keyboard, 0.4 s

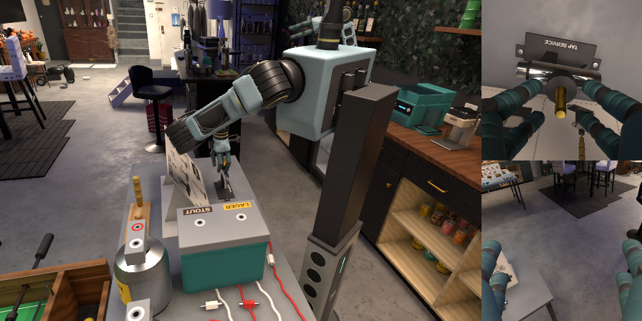R 251 97 1403, -90 35 25, 29 7 95, 112, tips 19 -66 131, 19 66 131, -19 66 131, -19 -66 131. L -61 599 1019, 0 100 0, 41 0 -91, 37, tips 19 27 131, 19 -26 131, -19 -26 131, -19 26 131. Base. Camera 735, 2 49 87, 100 -4 0

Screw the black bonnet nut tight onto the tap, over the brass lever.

L> d12 s7 q43 x3 thumb 0 -3 0 index 0 3 0 middle 0 3 0 ring 0 -2 0
